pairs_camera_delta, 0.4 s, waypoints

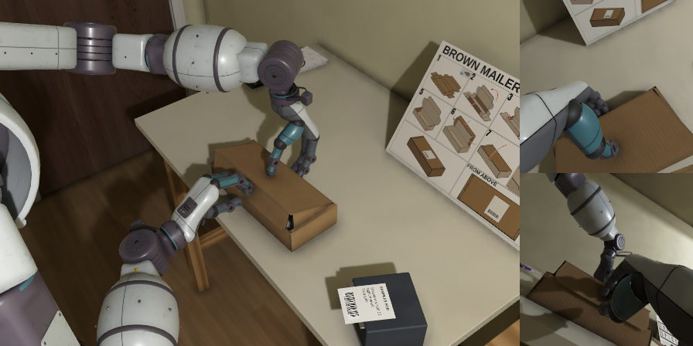R -48 48 1268, 72 -4 70, 33 -86 -39, 16, tips 21 39 153, 30 74 154, 6 76 154. L 59 -9 1314, -35 90 25, -69 -7 -72, 68, tips 21 -15 153, 30 -103 155, 6 -104 155. Base. Camera 1762, -7 -74 -67

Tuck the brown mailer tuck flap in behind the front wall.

R: position x=-8 y=+12 z=-4 rotation rx=-0.3 ry=+0.1 rz=+0.4 grip=+4 thumb thumb_x=+0 thumb_y=+0 thumb_z=+0 index index_x=+0 index_y=+5 index_z=+2 middle middle_x=+0 middle_y=+3 middle_z=+1 | L: position x=-4 y=+8 z=+1 rotation rx=+4.2 ry=+3.2 rz=-4.2 grip=-15 thumb thumb_x=+1 thumb_y=-1 thumb_z=+0 index index_x=+0 index_y=+3 index_z=+0 middle middle_x=+0 middle_y=+5 middle_z=-1 | base forward=+0 left=+0 turn_left=+0.0
